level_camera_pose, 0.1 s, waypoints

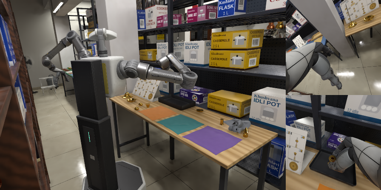R 199 341 1636, -22 91 35, 85 0 53, 7, tips 16 33 134, 18 63 136, 7 48 68, -11 46 60. L -811 327 1746, 0 100 0, -55 0 -84, 104, tips 9 10 133, 25 -112 135, 7 -113 135, -11 -113 131. Base. Camera 597, -2 28 96, 100 6 0
R550585659478591535585500553007t500500500i500500500m500500500r500500500 L297582687500600500445500416104t500500500i500500500m500500500r500500500 B500500500

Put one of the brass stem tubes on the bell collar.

R538581670475591534580500560000t502517495i502484493r500500501 L297582686500600500445500416104
